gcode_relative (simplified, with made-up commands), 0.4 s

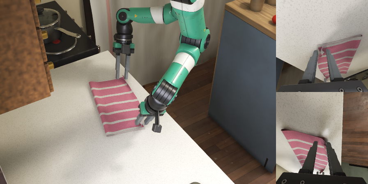R 100 -127 22, 20 42 -89, -98 2 -21, 25. L 91 148 23, 17 -43 -89, 98 -3 20, 23. Base. Camera 338 1029 966, -19 -73 -66, -96 27 -1

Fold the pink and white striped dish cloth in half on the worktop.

T1 G91 G1 X-2.7 Y-0.1 Z19.4 A0.0 B0.0 C0.0 S40.0
T2 G91 G1 X-2.7 Y0.0 Z19.9 A0.0 B0.0 C0.0 S40.2
